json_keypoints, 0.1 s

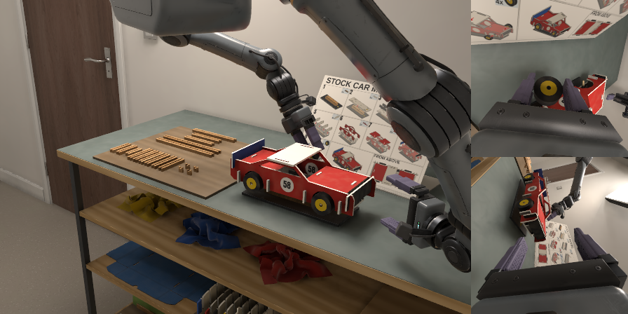R 396 -205 130, 8 100 0, 0 0 100, 94. L 488 200 98, 25 -49 -83, -1 -86 51, 55. Base. Camera -360 -893 610, 44 82 -37, 88 -47 0
{"right": {"points": [387.0, -324.2, 129.0, 396.3, -204.3, 72.6, 396.5, -204.8, 186.5]}, "left": {"points": [458.0, 259.3, 197.5, 487.2, 167.4, 116.7, 488.2, 232.4, 78.4]}, "base": [0.0, 0.0, 0.000]}

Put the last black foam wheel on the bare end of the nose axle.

{"right": {"points": [387.3, -324.3, 129.2, 396.6, -204.4, 72.8, 396.7, -204.9, 186.6]}, "left": {"points": [477.1, 231.2, 204.8, 494.7, 138.7, 123.1, 489.7, 195.2, 86.1]}, "base": [-0.1, 0.2, 0.000]}
